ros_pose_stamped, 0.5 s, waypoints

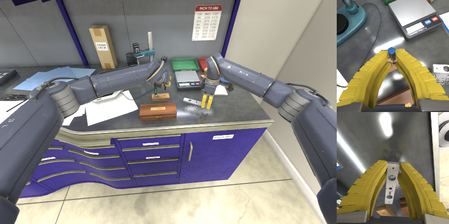R 697 -254 46, 0 0 -100, -90 44 0, 23. L 818 -25 125, 70 -24 -67, -32 -95 0, 9. Camera 102 -5 588, 71 -4 -70, -6 -100 0
right_pose: {position: {x: 0.6966, y: -0.2538, z: 0.0460}, orientation: {x: 0.530, y: -0.848, z: -0.001, w: 0.001}}
right_gripper: {position: 0.0225}
left_pose: {position: {x: 0.8181, y: -0.0254, z: 0.1247}, orientation: {x: 0.902, y: -0.149, z: 0.399, w: 0.065}}
left_gripper: {position: 0.0087}

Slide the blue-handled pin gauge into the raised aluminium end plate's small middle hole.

right_pose: {position: {x: 0.7432, y: -0.2437, z: 0.0747}, orientation: {x: 0.719, y: -0.695, z: 0.001, w: 0.000}}
right_gripper: {position: 0.0028}
left_pose: {position: {x: 0.7691, y: -0.0704, z: 0.1513}, orientation: {x: 0.872, y: -0.304, z: 0.361, w: 0.129}}
left_gripper: {position: 0.0000}
